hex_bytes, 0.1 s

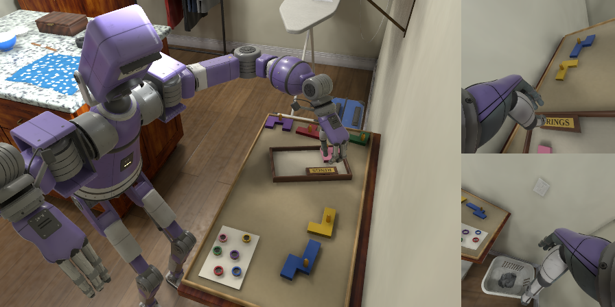R -297 556 339, 0 100 0, 81 0 -59, 96, tips 15 -12 123, 21 106 124, 4 106 125, -13 107 122. L 275 754 812, 2 100 -1, -49 2 87, 20, tips 15 -29 124, 24 -64 125, 6 -64 125, -10 -40 65. Base. Camera 854, -3 67 74, 100 5 0

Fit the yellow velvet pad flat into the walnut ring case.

8008008008008008000008008008008008008008008008008008008008A96DB7F77F4808940CBA800800800800800800800800800800800800800800800
